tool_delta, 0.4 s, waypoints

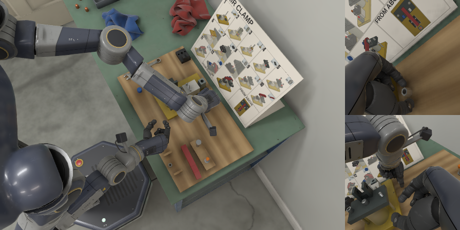R -62 910 333, 9 47 88, 100 0 -10, 10, tips 15 29 124, 15 64 125, 6 43 74, -10 40 66, -21 39 59. L 112 1021 437, -13 98 17, -80 0 -60, 12, tips 15 -27 124, 15 -66 126, 6 -44 74, -10 -40 66, -22 -39 60. Base. Camera 1049, -2 93 37, 100 2 0

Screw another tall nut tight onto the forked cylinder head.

R500500500500500500501t500501500i500500500m500500500r500500499l500500500 L500500500500500500491t500495500i500508499m500500500r500500500l500500500 B500500500
